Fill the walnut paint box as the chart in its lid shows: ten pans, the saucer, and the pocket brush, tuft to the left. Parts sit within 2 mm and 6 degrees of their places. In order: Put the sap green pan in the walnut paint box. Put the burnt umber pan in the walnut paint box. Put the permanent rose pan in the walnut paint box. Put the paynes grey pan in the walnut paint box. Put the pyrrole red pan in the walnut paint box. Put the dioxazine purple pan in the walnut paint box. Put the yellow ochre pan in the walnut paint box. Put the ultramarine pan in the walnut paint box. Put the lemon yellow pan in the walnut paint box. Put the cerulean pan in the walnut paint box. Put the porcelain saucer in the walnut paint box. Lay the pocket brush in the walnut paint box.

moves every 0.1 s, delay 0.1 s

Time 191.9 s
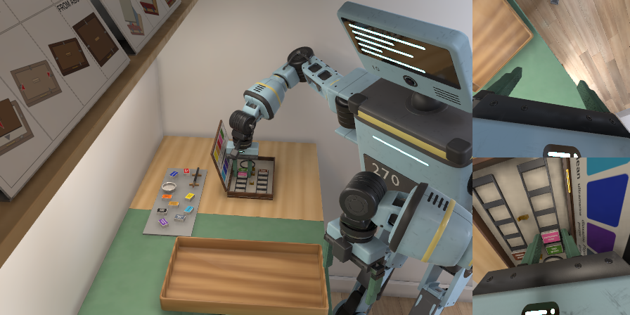C530 R508731610500600500401500511039e562640652 L559676428500600500555500417110e626634392

R499483497
R499476492
R498470483500501500500
R496466472
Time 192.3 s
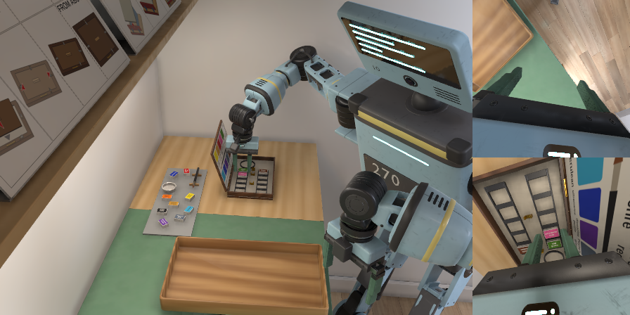C530 R507722607500600500401500511037e564639652 L559676428500600500555500417110e626634392

R493464461500502499500
R490464452
R486468447500502500500
R482474445500503500500
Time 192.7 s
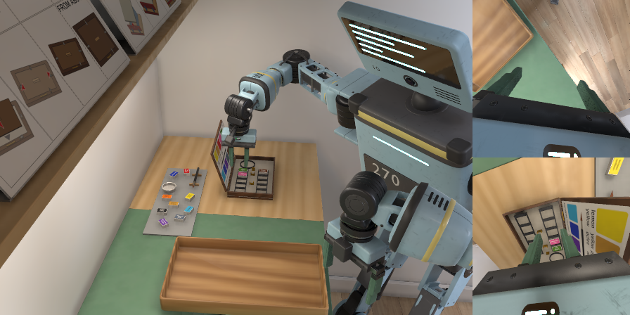C530 R504707590500600500401500513037e556641649 L559676428500600500555500417110e626634392

R473484447500503500500
R462496452500503500500
R454507458e456513459
R450516464500502500500e462510458
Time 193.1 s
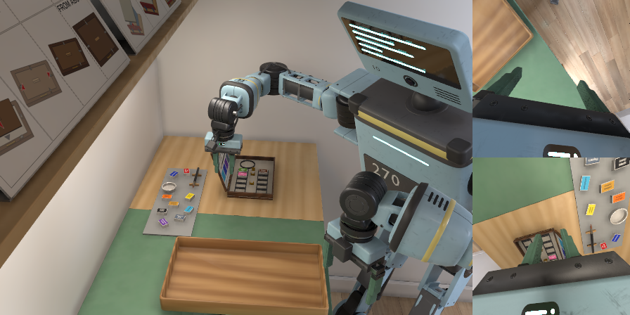C530 R490701568501600500402501518037e534647636 L559676428500600500555500417110e626634392

R449521468500503501500
R451526470500503501500
R456527473500502501500
R462527478
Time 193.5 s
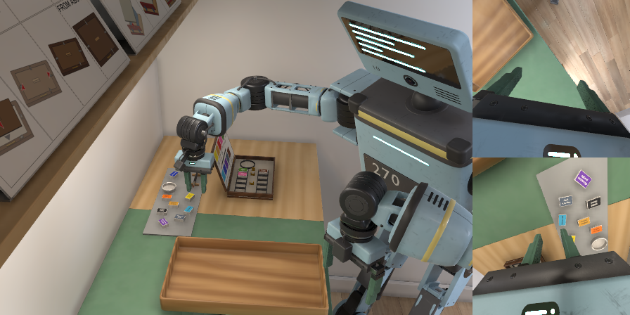C530 R469710554501600500402501522037e519652616 L559676428500600500555500417110e626634392

R471525485500501501500
R482522492
R490516497
R496510500
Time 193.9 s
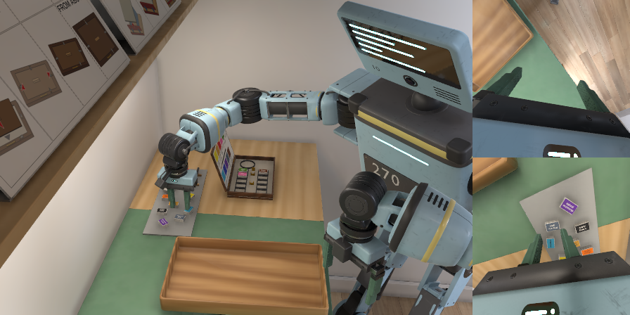C530 R458720547501600500403501523037e512657602 L559676428500600500555500417110e626634392

R499505501
R500502501500500501500
hold
hold
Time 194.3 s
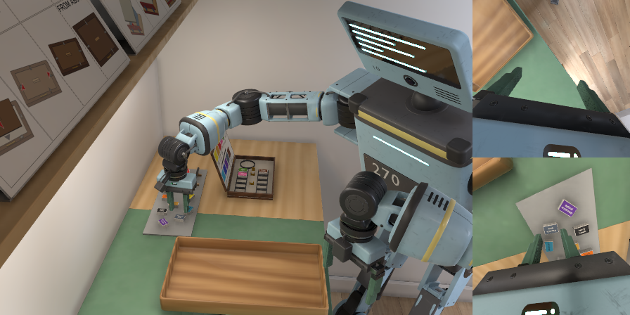C530 R457722548500600500403500523037e512658602 L559676428500600500555500416110e626634392

hold
R500507500500501500505
R500513499500502500500
R500516499500502500500
R500514500
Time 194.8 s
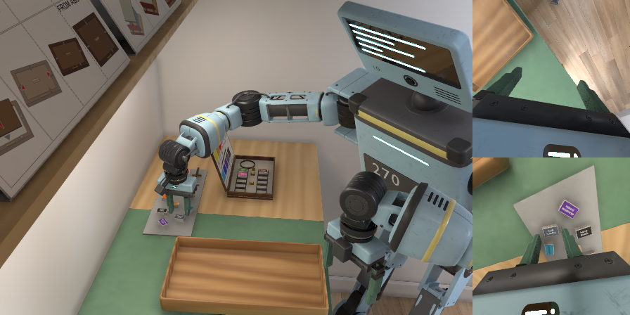C530 R457725547500600500403500525042e512659601 L559676428500600500555500417110e626634392

R500510501
R500506500
hold
hold
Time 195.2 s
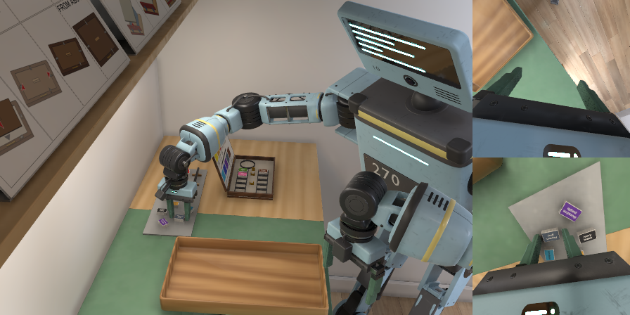C530 R457729548500600500403500525042e512661601 L559676428500600500555500417110e626634392

hold
R500500500500500500460
R500500500500500500460
R500500500500500500467
hold
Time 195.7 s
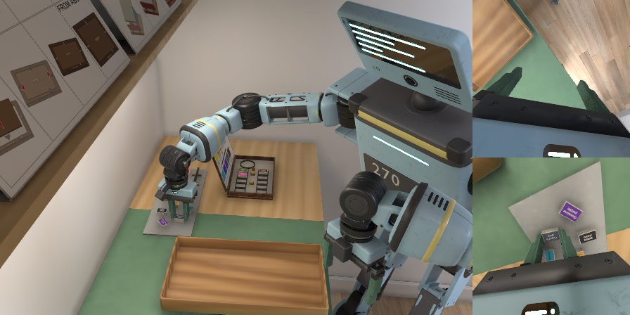C530 R457729548500600500403500525031e512661601 L559676428500600500555500417110e626634392

R500497500
R500492500
R502484502
R507477505
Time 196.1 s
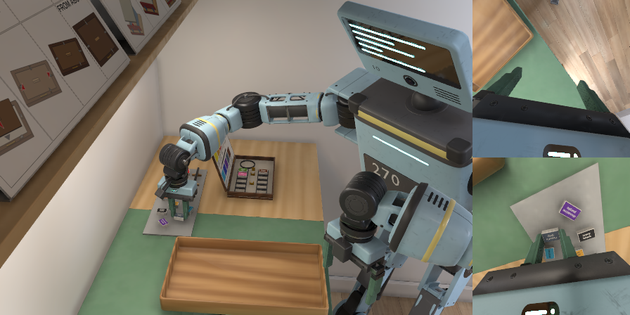C530 R458727548500600500403500525031e512660601 L559676428500600500555500417110e626634392

R517472510500499500500
R529470517500498500500
R540470524500498499500e519482542
R547472529500497499500
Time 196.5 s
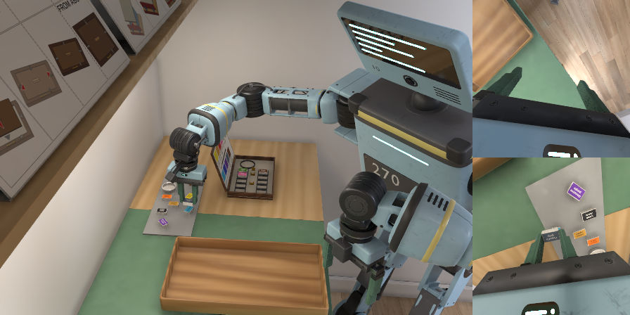C530 R467715553499600500403499523031e516656611 L559676428500600501555500417110e626634392

R551477532500497499500
R553482534500497499500
R553489537500497499500
R552498541500497499500
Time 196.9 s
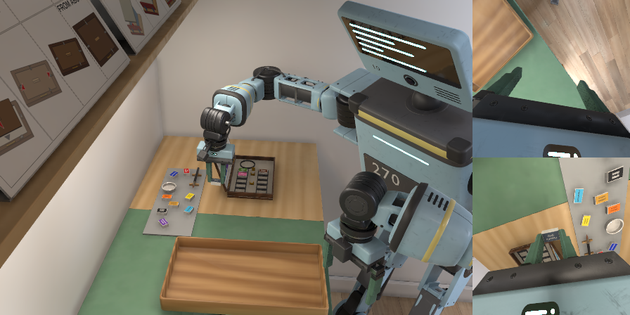C530 R489706567499600500402499519031e529649630 L559676428500600501555500417110e626634392

R548508544500497498500
R544515547500497499500e555486536
R540520549500497499500
R537522548500497499500
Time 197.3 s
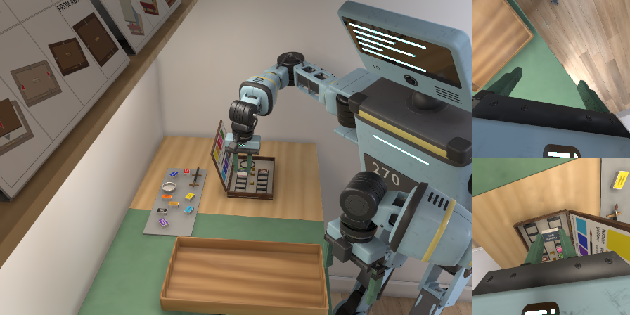C530 R510710586499600500401499514031e551642647 L559676428500600501555500417110e626634392

R534523545500498499500
R528522538
R521520529500499500500e529491505
R514518519e516497502
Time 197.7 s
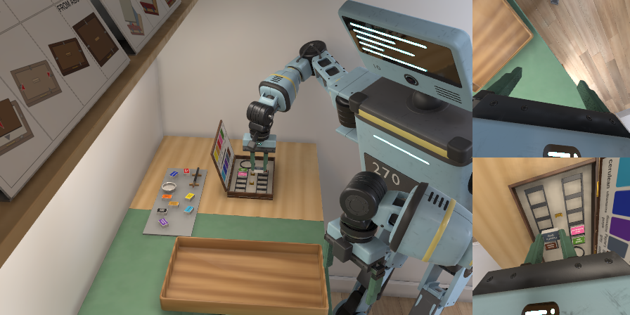C530 R523720604500600500401500512031e572635654 L559676428500600501555500417110e626634392

R507515510500499500500e506500501
R502512505
R501509501
R500505499
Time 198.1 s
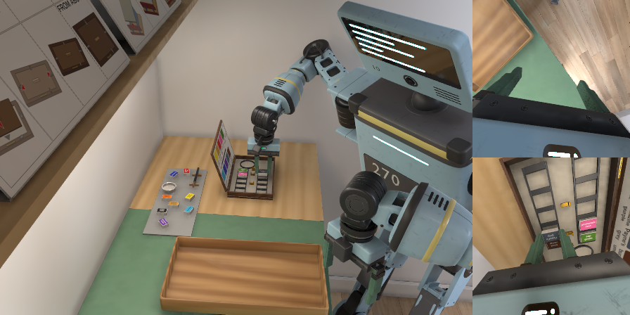C530 R526726608500600500401500511031e576634655 L559676428500600500555500417110e626634392

hold
hold
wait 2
R500503500
R500506500
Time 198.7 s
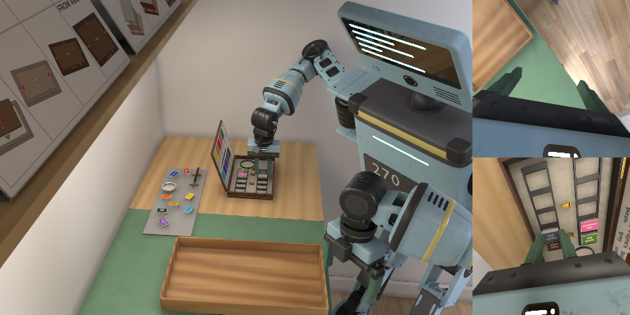C530 R526727608500600500401500511031e575634655 L559676428500600500555500417110e626634392

R500507500
R499506500
hold
R500503501
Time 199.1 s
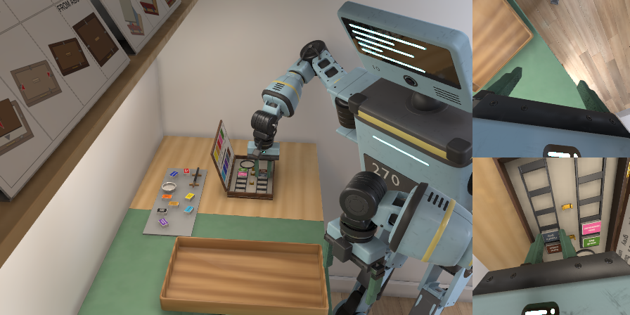C530 R526730608500600500401500511031e574635654 L559676428500600500555500417110e626634392

hold
hold
R500503500500500500510
R500503500500500500506
hold
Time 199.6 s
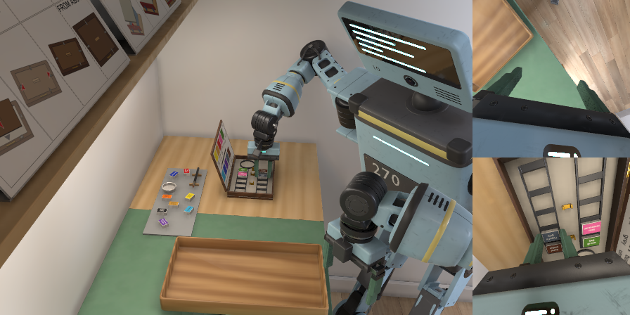C530 R526730608499600500401499511040e574635654 L559676428500600501555500417110e626634392

hold
R500497500
R500492500
R498485500500501500500
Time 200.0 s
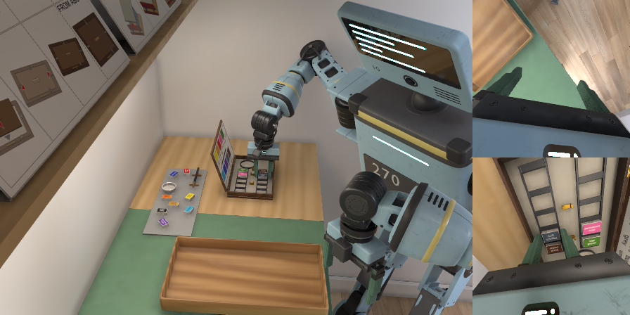C530 R526730608500600500401500511037e574635654 L559676428500600500555500417110e626634392

R496476501500502500500
R491468501500506500500e511499502
R484461501500510500500e506502501
R477457502500514500500e499502500
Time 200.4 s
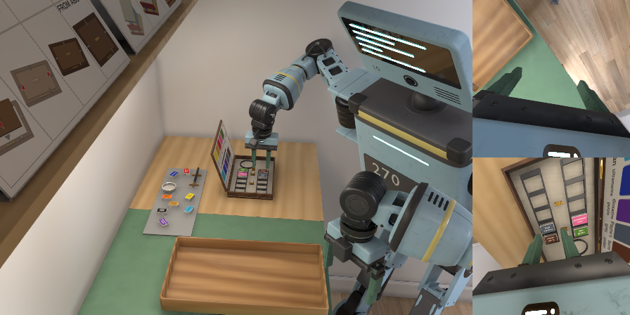C530 R523718608499600500402499517037e578633655 L559676428500600500555500417110e626634392

R471454503500518499500e491502499
R467454503500521500500e484504497
R464456503500522500500e478504496
R461460504501523500500e471505493
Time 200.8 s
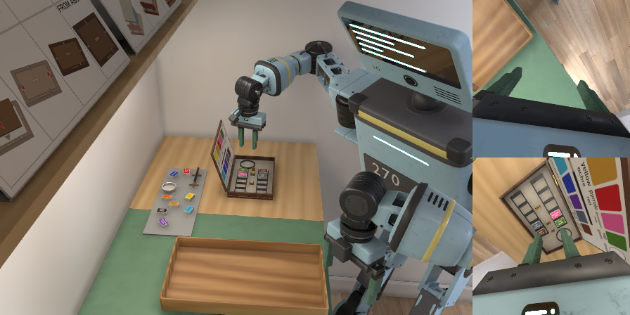C530 R511698610500600500410500543037e575634655 L559677428500600501555500417110e626634392

R458465504501524500500
R454474504501524500500
R449484504500525501500
R448499504501525500500
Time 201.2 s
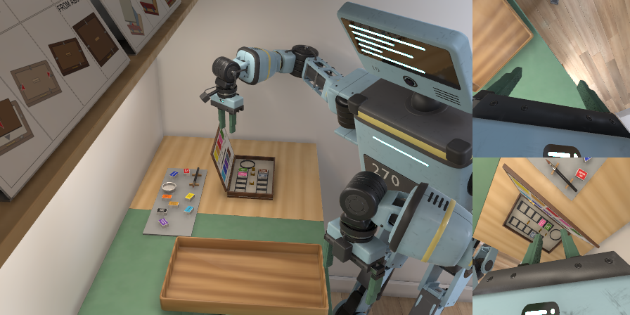C530 R492684612500600500431500572037e561637651 L559676428500600500555500417110e626634392

R448511505501525500500
R453525504501524501500
R459537503501523501500
R466546503502521501500
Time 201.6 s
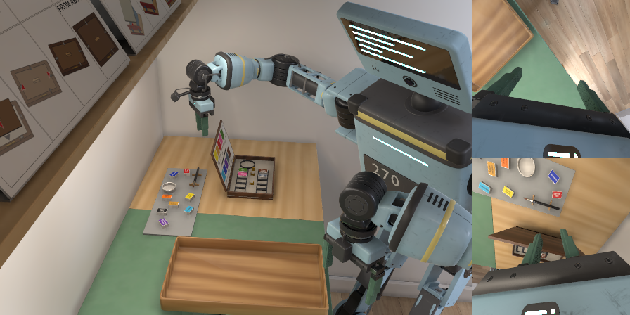C530 R471690614501600499462501592037e544642643 L559676428500600500555500417110e626634392

R471551502502519501500
R477550502501515501500
R483546502501511502500
R490538502501507502500
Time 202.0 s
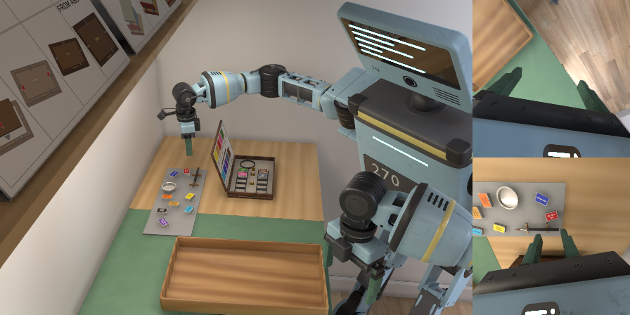C530 R459710615501600499487501599037e534649635 L559676428500600500555500417110e626634392

R495529501501504501500
R497519501
R499511501
R500506500
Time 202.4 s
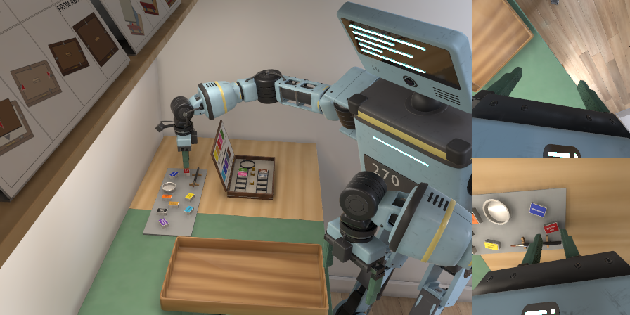C530 R457721615500600500492500600037e531653632 L559676428500600500555500417110e626634392

hold
hold
hold
R499506501500495500505
R498513501500491500500
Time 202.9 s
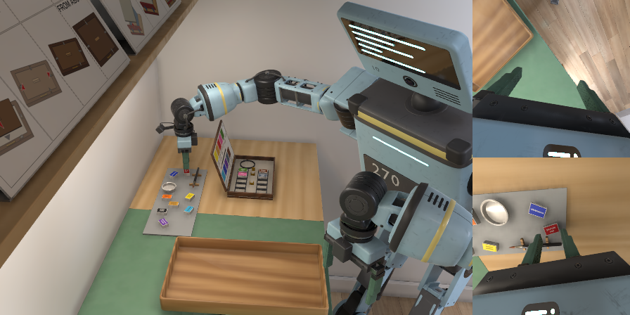C530 R457722615500600500492500600037e531653632 L559676428500600500555500417110e626634392

R499515500500493500500
R499514500e496501496
R500510500
R500505499
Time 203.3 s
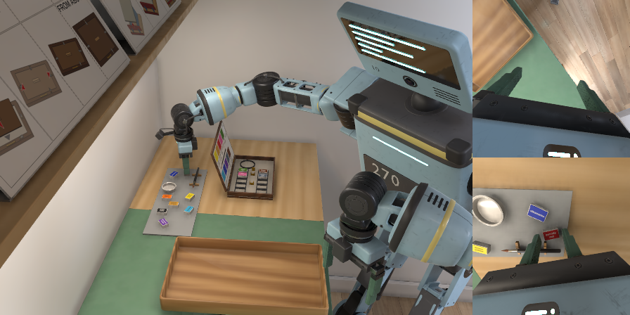C530 R456728615500600500483500599042e530654631 L559676428500600500555500417110e626634392

R501503500
R500501500
hold
hold
R500500500500500500460
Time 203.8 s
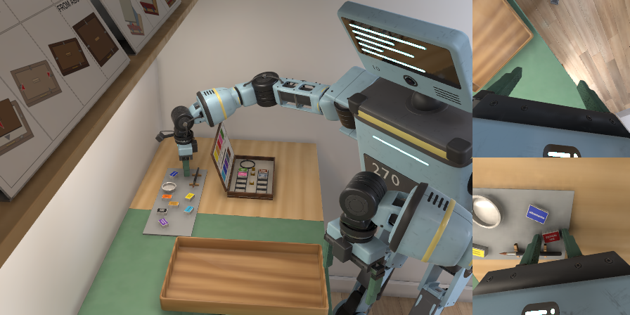C530 R456730615500600500483500599042e529654630 L559676428500600500555500417110e626634392

R500500500500500500460
R500500500500500500464
hold
R500497500
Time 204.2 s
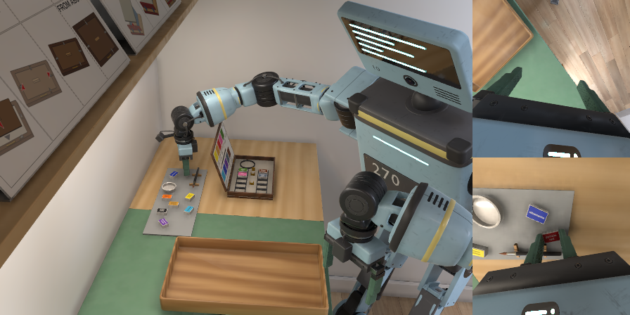C530 R456730615500600500483500599031e529654630 L559676428500600500555500417110e626634392

R500492500
R500483500500499500500
R502474499499498500500
R507465498499495500500
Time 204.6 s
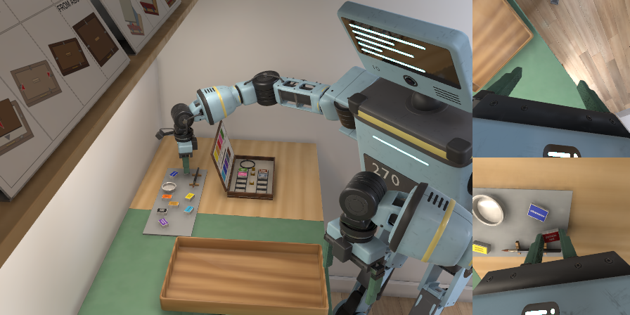C530 R456726615500600500483500598031e530653631 L559676428500600500555500417110e626634392

R512456497500491499500
R517449496500487499500
R522446494500484499500
R528447493499481499500
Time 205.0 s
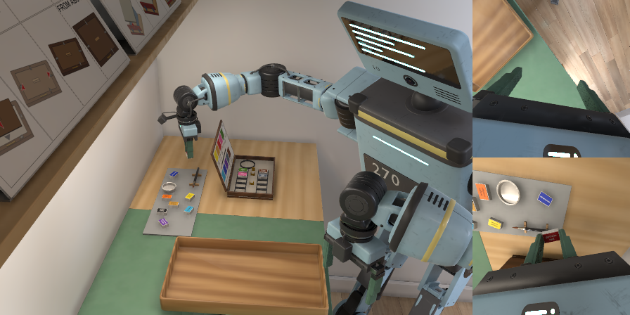C530 R461708614500600500470500595031e535647636 L559676428500600500555500417110e626634392

R532450493499479499500
R538458492499477499500
R546471490500475499500
R551488490500473498500e532491518
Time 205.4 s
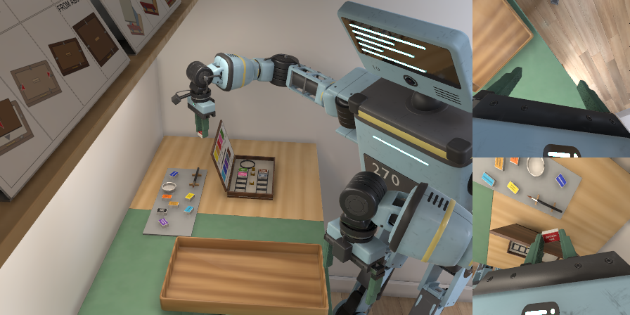C530 R475686611499600500442500582031e545641644 L559676428500600501555500417110e626634392

R551505489499472498500e534493517
R545524490499473499500e532492514
R536540491499474499500e525494510
R527550491499475499500e514497505
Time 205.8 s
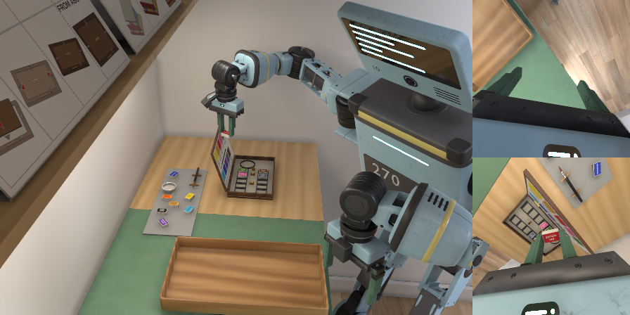C530 R496688606499600501415499552031e559637651 L559676428500600501555500417110e626634392

R519555492499477499500e504499501
R514553495500481499500e497501499
R510548496500485500500e493503498
R506539498500490500500
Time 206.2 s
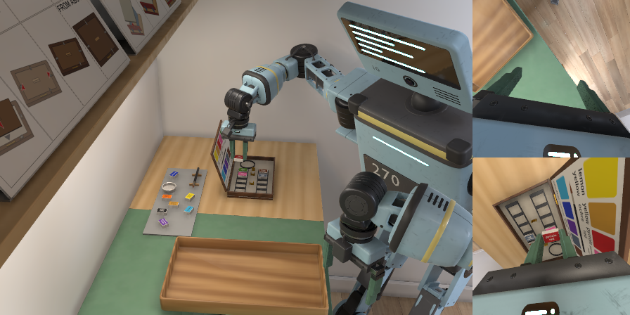C530 R505710603500600500402500521031e562637651 L559677428500600501555500417110e626634392

R503530499500495500500
R501521500
R500515500
R500509500
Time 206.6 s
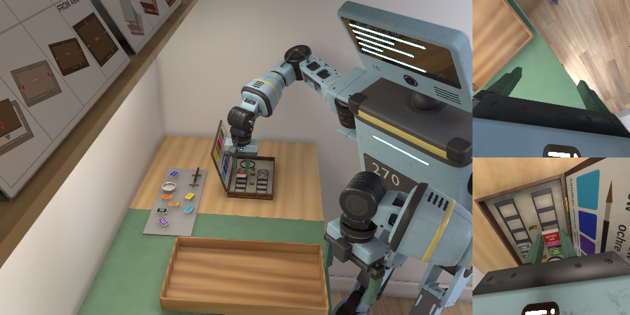C530 R507724602500600500401500511031e558638650 L559676428500600500555500417110e626634392

R500504500
R500501500
R500500500500499500500
hold
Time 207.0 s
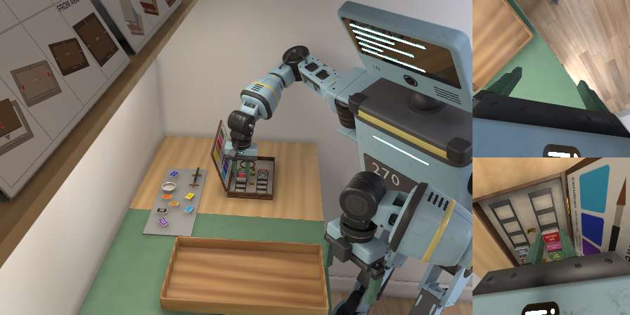C530 R507727602500600500401500512031e557638650 L559676428500600500555500417110e626634392

R500500500
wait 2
R501501499
R501502499
R500503500
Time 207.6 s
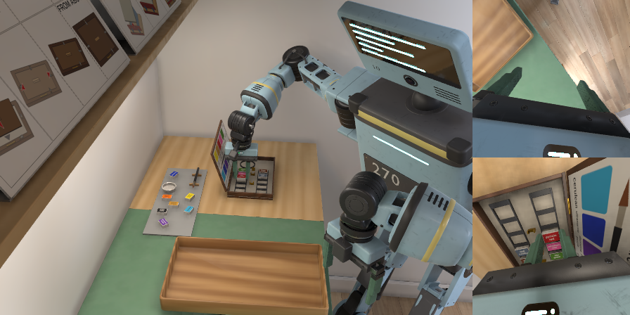C530 R507727602500600500401500511031e557638650 L559676428500600500555500417110e626634392

R500504500
R500505500
R500506500
R500504500
